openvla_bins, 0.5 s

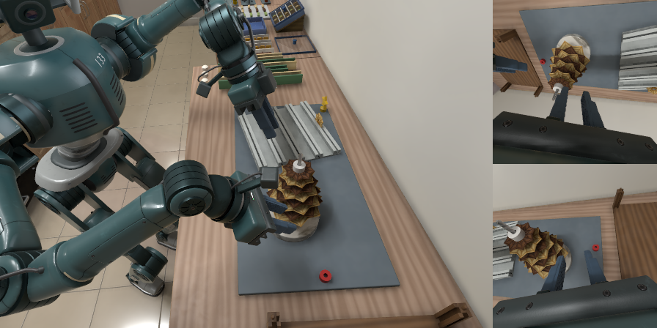R 69 100 502, 72 32 62, 27 70 -67, 34. L 52 -75 565, 45 73 51, 24 -65 72, 24. Base. Camera 635, -4 -68 -73

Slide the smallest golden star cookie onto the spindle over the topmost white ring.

162 199 166 129 153 154 79 136 86 147 101 64 102 56 128 128 128
